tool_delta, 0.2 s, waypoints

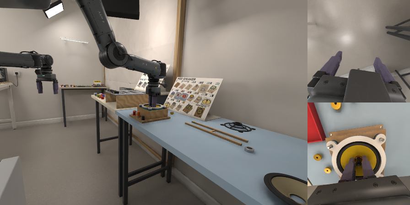R -1 181 876, 0 100 0, 60 0 -80, 23. L -713 129 946, 0 100 0, 100 0 -1, 94. Camera 1055, 1 18 98, 100 -4 0

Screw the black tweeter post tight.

R500500500500500447500 L500500500
